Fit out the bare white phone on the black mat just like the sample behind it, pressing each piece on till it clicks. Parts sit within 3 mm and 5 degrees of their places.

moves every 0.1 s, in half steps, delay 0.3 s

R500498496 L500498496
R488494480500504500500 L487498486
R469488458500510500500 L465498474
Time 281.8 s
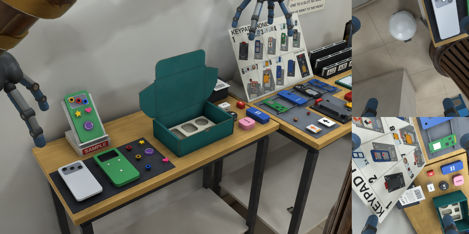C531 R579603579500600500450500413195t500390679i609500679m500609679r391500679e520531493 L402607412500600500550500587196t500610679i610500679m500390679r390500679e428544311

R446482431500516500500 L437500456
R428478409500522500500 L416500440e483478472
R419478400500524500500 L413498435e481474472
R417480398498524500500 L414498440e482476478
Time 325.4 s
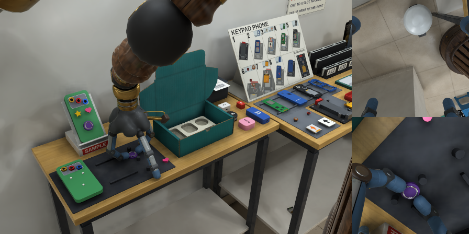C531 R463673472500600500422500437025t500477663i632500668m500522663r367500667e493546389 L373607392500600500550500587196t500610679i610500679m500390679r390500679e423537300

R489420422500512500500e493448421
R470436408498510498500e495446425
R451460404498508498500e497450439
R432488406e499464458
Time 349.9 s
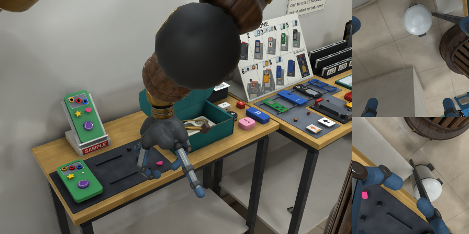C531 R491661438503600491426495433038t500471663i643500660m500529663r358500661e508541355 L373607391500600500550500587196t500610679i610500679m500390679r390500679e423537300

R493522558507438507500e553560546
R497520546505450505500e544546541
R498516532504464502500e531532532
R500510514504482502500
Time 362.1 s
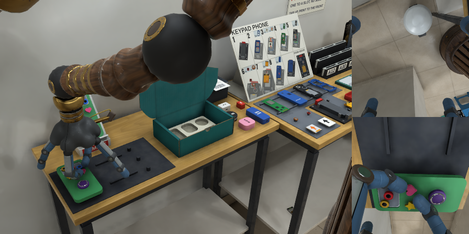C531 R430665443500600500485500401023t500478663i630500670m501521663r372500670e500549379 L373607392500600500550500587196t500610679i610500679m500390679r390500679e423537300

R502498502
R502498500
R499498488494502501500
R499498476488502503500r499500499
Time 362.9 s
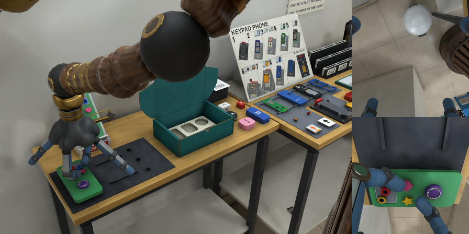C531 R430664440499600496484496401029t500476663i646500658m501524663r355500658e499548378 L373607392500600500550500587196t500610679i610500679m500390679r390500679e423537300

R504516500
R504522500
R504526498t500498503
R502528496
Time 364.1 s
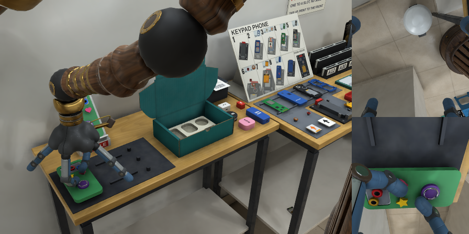C531 R429667438499600491484491402024t500481656i646500658m500524662r354500658e498548382 L373607392500600500550500587196t500610679i610500679m500390679r390500679e423537300

R505482507t500457518m500517513
R509472509500500500500t500456510m500515506
R511458509502500500500t500456503m500516503
R509428507504500500500t500493498m500516501
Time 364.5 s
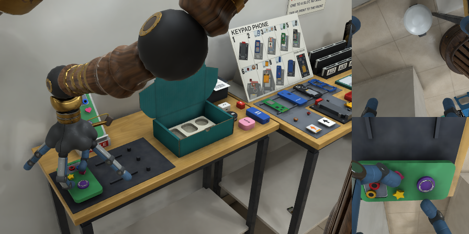C531 R429664436499600491485491402053t500466666i646500658m500539669r354500658e498547378 L372607391500600500550500587196t500610679i610500679m500390679r390500679e423537300

R515408508506500499500t500510499e502478462
R524410515508500497500t500515501
R531422524508500497500t500509500
R533448528506500499500
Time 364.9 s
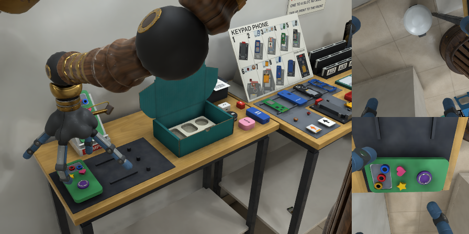C531 R430653438498600493484493401124t500417679i646500658m500561679r354500657e499544372 L372607392500600500550500587196t500610679i610500679m500390679r390500679e423537300

R529472528504500498500
R518488520
hold
hold
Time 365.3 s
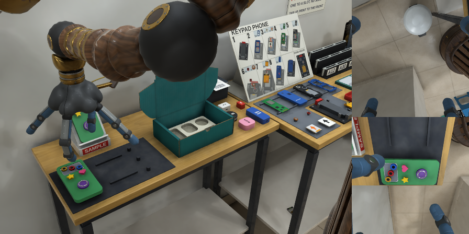C531 R435637442499600499484499401115t500433679i646500658m500567679r354500657e501541365 L373607391500600500550500587196t500610679i610500679m500390679r390500679e423537300

hold
R504498498
hold
hold
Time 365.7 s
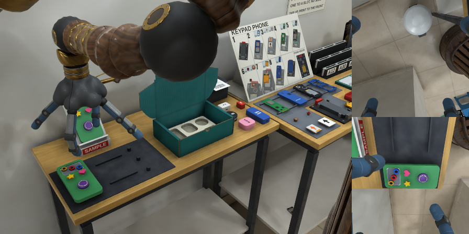C531 R437635445500600500484500401114t500433679i646500658m500567679r354500657e501541365 L372607392500600500550500587196t500610679i610500679m500390679r390500679e423537300

hold
hold
hold
hold
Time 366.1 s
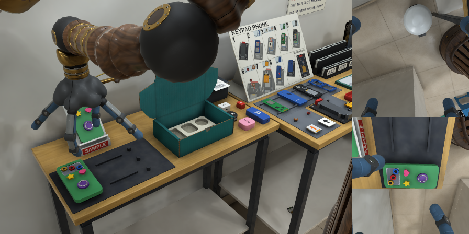C531 R437635444500600500484500401114t500433679i646500658m500567679r354500657e501541365 L373607391500600500550500587196t500610679i610500679m500390679r390500679e423537300

hold
hold
hold
hold
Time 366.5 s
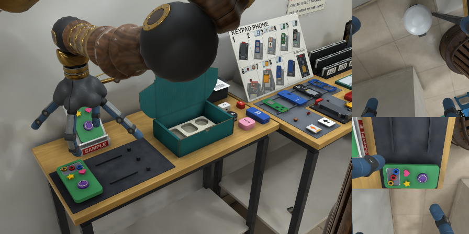C531 R437635445500600500484500401114t500433679i646500658m500567679r354500657e501541365 L373607392500600500550500587196t500610679i610500679m500390679r390500679e423537300

hold
hold
hold
hold
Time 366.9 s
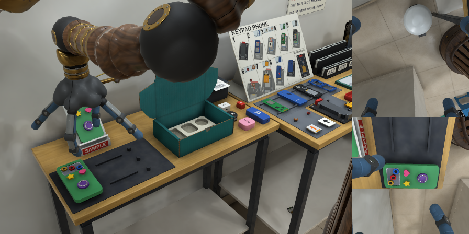C531 R437635445500600500484500401114t500433679i646500658m500567679r354500657e501541365 L373607392500600500550500587196t500610679i610500679m500390679r390500679e423537300

done
